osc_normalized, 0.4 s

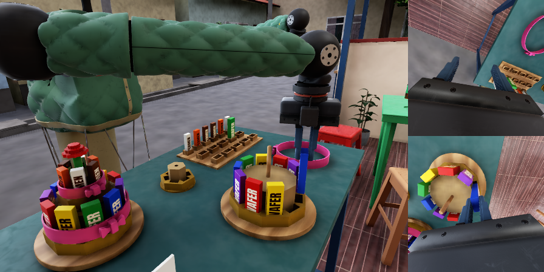R 937 -82 158, 0 0 -100, 96 26 0, 15. L 716 540 268, 0 0 -100, 12 -99 0, 74. Base. Camera 1057 -616 391, -56 76 -34, 81 58 -4

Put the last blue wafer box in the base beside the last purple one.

[-0.009, -0.005, -0.081, 0.000, 0.000, 0.000, 0.81, -0.002, -0.001, 0.002, 0.000, 0.000, 0.000, -0.35, 0.000, 0.000, 0.000]
